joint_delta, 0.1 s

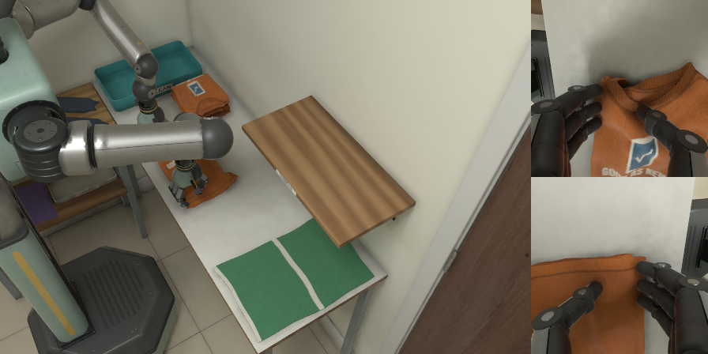R joints 85 22 -127 106 -53 -15 -10, 409 -116 784, 0 0 -100, -100 -1 0, 40, tips 0 -29 145, 23 28 146, 0 28 146, -23 28 147. L joints 79 34 -118 107 -59 -19 -19, 412 166 783, 0 0 -100, 100 2 0, 41, tips 0 30 145, 23 -28 147, 0 -29 147, -23 -28 147. Torso joints 795. Base. Camera 80 -1090 2130, 33 53 -78, 85 -52 1

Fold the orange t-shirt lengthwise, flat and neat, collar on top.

R498498500497501499499501t500500500i500500499m500500500r500500500 L497499499495504499496499t500501500i500501500m500500500r500501500 B500500500
